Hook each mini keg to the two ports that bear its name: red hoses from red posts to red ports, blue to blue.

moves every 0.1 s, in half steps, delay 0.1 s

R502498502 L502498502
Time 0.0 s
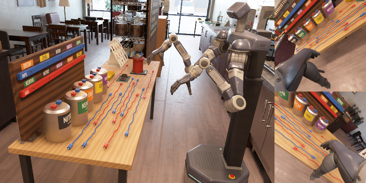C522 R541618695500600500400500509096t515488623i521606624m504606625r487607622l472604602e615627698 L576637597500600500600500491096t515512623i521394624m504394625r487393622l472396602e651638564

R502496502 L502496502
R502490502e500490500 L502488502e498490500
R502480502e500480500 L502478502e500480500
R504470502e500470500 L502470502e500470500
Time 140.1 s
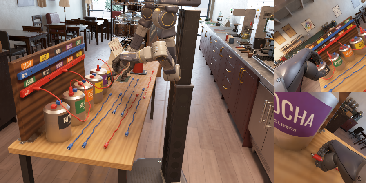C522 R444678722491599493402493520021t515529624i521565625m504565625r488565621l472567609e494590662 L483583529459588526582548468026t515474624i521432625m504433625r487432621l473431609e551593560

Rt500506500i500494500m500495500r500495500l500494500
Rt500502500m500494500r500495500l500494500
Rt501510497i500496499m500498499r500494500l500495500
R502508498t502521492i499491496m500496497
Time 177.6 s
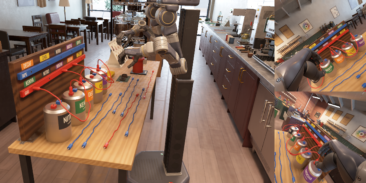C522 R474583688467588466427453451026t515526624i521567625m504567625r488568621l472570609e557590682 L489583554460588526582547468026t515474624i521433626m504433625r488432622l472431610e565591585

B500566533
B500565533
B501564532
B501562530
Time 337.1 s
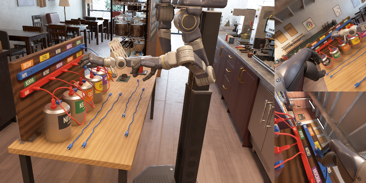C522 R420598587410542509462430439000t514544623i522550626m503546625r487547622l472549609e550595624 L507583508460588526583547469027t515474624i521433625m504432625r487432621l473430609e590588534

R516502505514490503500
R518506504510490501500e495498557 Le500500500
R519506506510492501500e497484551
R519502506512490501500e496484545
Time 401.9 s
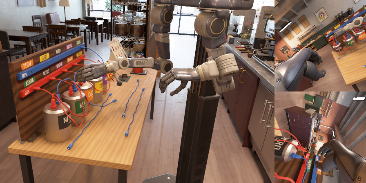C522 R431599536406534503490481402026t515526624i521567625m504567625r487568621l473570609e546595604 L533583466454588515588547492027t515474624i521433625m504432625r487432621l473430609e606588514

R567466574472500456500
R556474567466502461500
R546480560464502463500
R541484556465500465500
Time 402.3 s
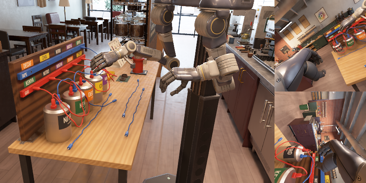C522 R449591553423564491483467407026t515526624i521567625m504567625r487568621l473570609e558592609 L534583466454588515588547492027t515474624i521433625m504432625r487432621l473430609e606588514

R542486560463500465500
R544488566463500463500
R549488572462500459500
R553486579466502457500
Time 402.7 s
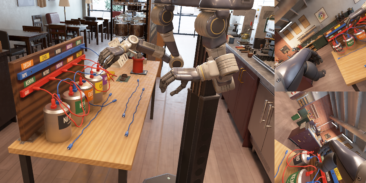C522 R460588566443577471472449419026t515526624i521567625m504567625r487568621l473570609e565589608 L534583466454588514588547492027t515474624i521433625m504432625r487432621l473430609e606588514

R558484583474506458500
R560484583484508459500
R555484571495508462500
R543486556499508470500
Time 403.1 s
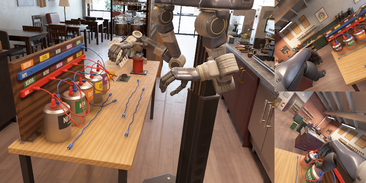C522 R473585580464583457456444430026t515526624i521567625m504567625r487568621l473570609e565590603 L534583466454588514588547492027t515474624i521433625m504432625r487432621l473430609e606588514

R525492532500504482500
R507498511
R498502504500502498500
hold
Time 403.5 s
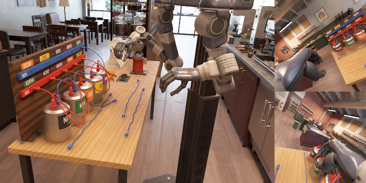C522 R481583590478588458444453432026t515526624i521567625m504567625r487568621l473570609e560592601 L534583466454588514588547492027t515474624i521433625m504432625r487432621l473430609e606588514

hold
hold
hold
R498498500
hold
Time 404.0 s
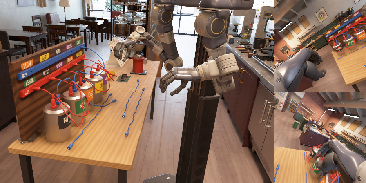C522 R481583590478588458443453432026t515526624i521567625m504567625r487568621l473570609e560592601 L534583466454588514588547492027t515474624i521433625m504432625r487432621l473430609e606588514

R498500500
hold
hold
hold
B500498498
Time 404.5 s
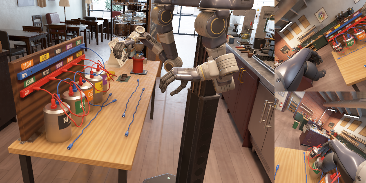C522 R480583590478588458443453432026t515526624i521567625m504567625r487568621l473570609e559592601 L534583466454588514588547492027t515474624i521433625m504432625r487432621l473430609e606588514

B501492494
B502483487
B502475480
B503467473
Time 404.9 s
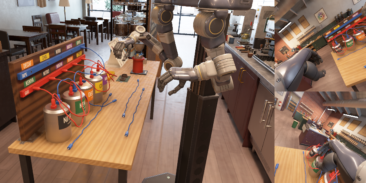C522 R480583594477588458442453433026t515526624i521567625m504567625r487568621l473570609e558592604 L531583469454588516588547490027t515474624i521433625m504432625r487432621l473430609e604588516

R497502510 B503459468
B504453463
B504448459
B504444455
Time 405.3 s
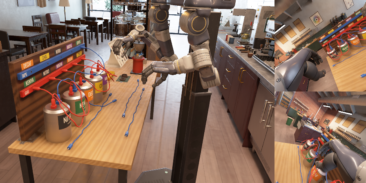C522 R476583616474588460437453438026t515526624i521567625m504567625r487568621l473570609e555592621 L517583487456588519587547483027t515474624i521433625m504432625r487432621l473430609e592588529

B504441452
B504438450
B504437450
B504437450
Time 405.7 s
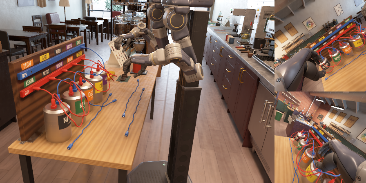C522 R475583657468588465427453449026t515526624i521567625m504567625r487568621l473570609e554592647 L494583524460588526583547469027t515474624i521433625m504432625r487432621l473430609e577588551

B504439451
B504441453
B504445456
B503450459
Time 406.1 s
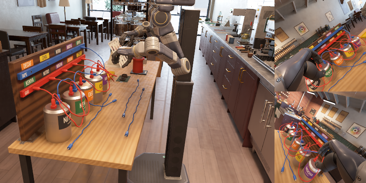C522 R480583697463588470421453461026t515526624i521567625m504567625r487568621l473570609e557592675 L479583563464588532577547457027t515474624i521433625m504432625r487432621l473430609e564588576

B503456464
B503462470
B503469476
B502478482
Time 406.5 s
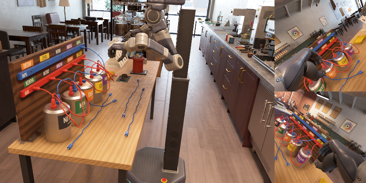C522 R489583726459588474417453471026t515526624i521567625m504567625r487568621l473570609e562592694 L472583592468588535572547448027t515474624i521433625m504432625r487432621l473430609e558588595

B502486488
hold
hold
hold
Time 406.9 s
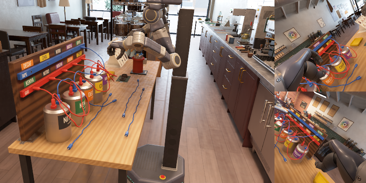C522 R492583735458588476416453474026t515526624i521567625m504567625r487568621l473570609e564592701 L470583602469588537569547445027t515474624i521433625m504432625r487432621l473430609e556588602

hold
hold
hold
hold
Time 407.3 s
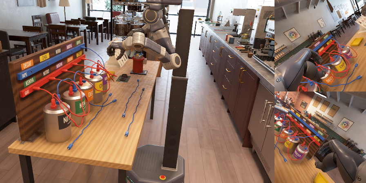C522 R492583733458588476416453474026t515526624i521567625m504567625r487568621l473570609e564592700 L470583601469588537570547446027t515474624i521433625m504432625r487432621l473430609e556588602

hold
hold
hold
L501542528494506480500r500503500l500503500
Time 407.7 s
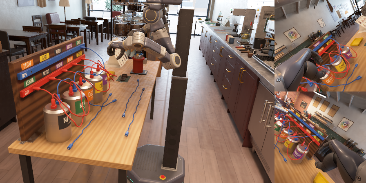C522 R492583734458588476416453474026t515526624i521567625m504567625r487568621l473570609e564592700 L470583601469588537569547446027t515474624i521433625m504432625r487432621l473430609e556588602

L497584558488512461500t501490498i500505499m500503499
L496596569486510457500t500498500i500502500m500503500
L496596567482504461500t500491498i500504499m500503499
L496596567481498468500t502480493i499511497m500506498
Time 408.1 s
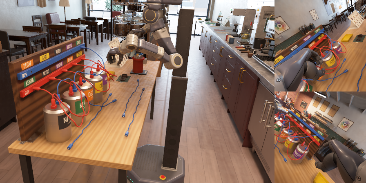C522 R492583734458588476416453474026t515526624i521567625m504567625r487568621l473570609e564592700 L470598611493595532574526439019t516469623i521436625m504434625r487435621l473433609e558587597

L498596566482494474500t500498500i500501500m500501500
L502596566484488477500t501493498i500504499m500503499
L504596566484480483500t498514505i501493503m500497502
L506596564487474489500t499511503
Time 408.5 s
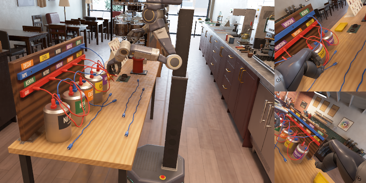C522 R492583734458588476416453474026t515526624i521567625m504567625r487568621l473570609e564592700 L470620625514597519580500440007t516460621i521440624m504438624r487435621l473433609e557586591

L509594559491472493500i500495501
L511592555494472497500
L511592551494472503500
L508596541495474511500i500499500
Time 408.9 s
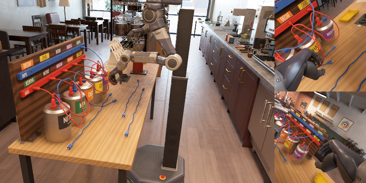C522 R492583734458588476416453474026t515526624i521567625m504567625r487568621l473570609e564592700 L472641639518597514590490457021t515471624i521436625m504435626r487435621l473433609e557586590

L503596532497480514500m500501499
L486586521498486518500
L475576514496490518500i500501500
L483558510495494512500i500502500r501501500
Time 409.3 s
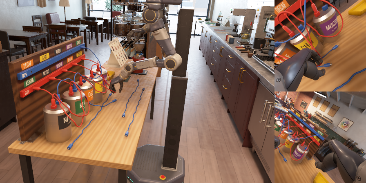C522 R492583734459588476416453474026t515526624i521567625m504567625r487568621l473570609e564592700 L469660646504599513596500472023t515471624i521433625m504433626r487434622l472431610e557587595

L494542505497496506500i501504500m501504498l500502499
L508530499m501505498l500503499
L516524497i501505500m501506498r500502500
Li501506499m500507498r500503499
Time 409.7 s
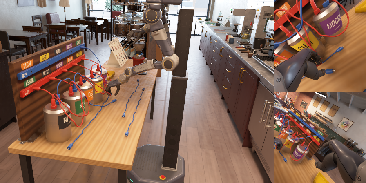C522 R492583734458588476416453474026t515526624i521567625m504567625r487568621l473570609e564592700 L462665648493599511596510475024t515471624i520432626m504432626r488433622l473431609e555589600

hold
L520526496497502492500i501506499m500507498l499503500
L522534496497512492500
L524542494497520490500m501507498
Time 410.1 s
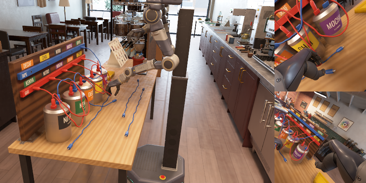C522 R492583734458588476416453474026t515526624i521567625m504567625r487568621l473570609e564592700 L462665648492599512596511473023t515471624i521434625m504433625r488434622l473432609e554589599

L525548492495526486500
L529556491495528484500i501507499m500508498r500502500
L533560491493528485500m500509498l499502501
L535564491493526485500i502507499
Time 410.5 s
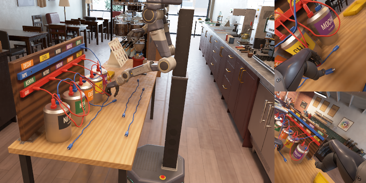C522 R492583734458588476416453474026t515526624i521567625m504567625r487568621l473570609e564592700 L462669648495599512589510455021t515471624i521438625m504433624r488435622l472433609e548590592

L530558493495518486500i501501500m501508500r500502499
L533564493i500498500
L537568491i499496501m501508503l501500499
L541572490i499495501
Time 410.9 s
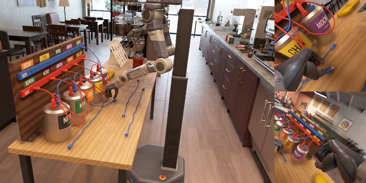C522 R492583734458588476416453474026t515526624i521567625m504567625r487568621l473570609e564592700 L460671648495599513584512447019t515471624i522440625m503434621r488436621l472434610e543591588

L543574488m502509505r499500500
L545576488t500496500i500504500m502498506r500504500l500505500
L547574486t500495500m501495505l499504500
L500500500500500500500t500502500i500497499m501502505r501497500l499496500
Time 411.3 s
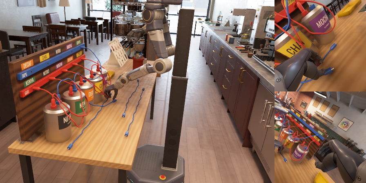C522 R492583734458588476416453474026t515526624i521567625m504567625r487568621l473570609e564592700 L459673649493599515584514448021t515469624i521438626m503430620r487436622l473436609e542591589

Lt500514503i500494500m500505503l500493500
L475474508505498508500t500528508m500506501l500492500
R498500500 Lt500534510i500497501
Lt500519504i500497500l500498500
